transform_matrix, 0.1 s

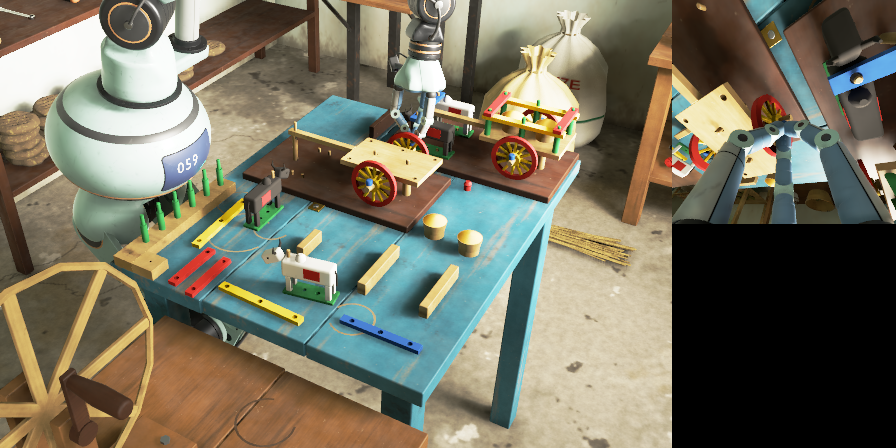R 459 175 92, 1 -22 -98, 87 48 -10, 0, tips 0 -6 148, 6 4 147, -6 3 148. Base. Camera 1020 -1065 849, -41 70 -58, 86 51 -1
matrix: -0.494 0.869 0.013 0.459 0.846 0.484 -0.222 0.175 -0.199 -0.099 -0.975 0.092; gripper: 0.000; thumb: 0.000 -0.006 0.148; index: 0.006 0.004 0.147; middle: -0.006 0.003 0.148
base: 0.000 0.000 0.000

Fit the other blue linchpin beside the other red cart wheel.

matrix: -0.494 0.869 0.009 0.458 0.847 0.483 -0.223 0.174 -0.198 -0.103 -0.975 0.081; thumb: 0.000 0.006 0.142; index: -0.007 -0.003 0.139; middle: 0.009 -0.005 0.139
